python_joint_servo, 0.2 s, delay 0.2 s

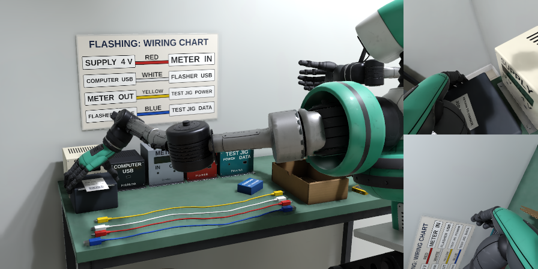R joints 117 47 -86 138 -153 74 17, 503 5 377, 61 79 11, 75 -53 -39, 96, tips 15 -12 123, 21 106 124, 4 106 125, -13 107 122, -28 104 102. L joints 80 65 -66 62 -137 75 -85, 597 636 63, 24 0 -97, 0 -100 0, 96, tips 19 24 117, 21 -113 119, 4 -112 120, -12 -112 118, -28 -114 95. Torso joints 174. Base. Camera -683 803 527, 90 -36 -25, -37 -93 0
right.servo_j([2.034, 0.826, -1.499, 2.416, -2.676, 1.295, 0.304])
right.gripper.move(0.096)
right.move_thumb(0.015, -0.012, 0.123)
right.move_index(0.021, 0.106, 0.124)
right.move_middle(0.004, 0.106, 0.125)
right.move_ring(-0.013, 0.107, 0.122)
right.move_little(-0.028, 0.104, 0.102)
left.servo_j([1.400, 1.141, -1.156, 1.088, -2.387, 1.311, -1.480])
left.gripper.move(0.096)
left.move_thumb(0.019, 0.024, 0.117)
left.move_index(0.021, -0.113, 0.119)
left.move_middle(0.004, -0.112, 0.120)
left.move_ring(-0.012, -0.112, 0.118)
left.move_little(-0.028, -0.114, 0.095)
torso.move(0.174)
base.move(0.000, 0.000, 0.000)

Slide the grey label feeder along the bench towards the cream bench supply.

right.servo_j([2.033, 0.826, -1.499, 2.415, -2.676, 1.294, 0.304])
left.servo_j([1.464, 1.152, -1.132, 1.098, -2.385, 1.380, -1.532])
left.move_thumb(0.014, 0.029, 0.113)
left.move_index(0.021, -0.120, 0.115)
left.move_middle(0.004, -0.122, 0.115)
left.move_ring(-0.012, -0.122, 0.112)
left.move_little(-0.029, -0.119, 0.090)
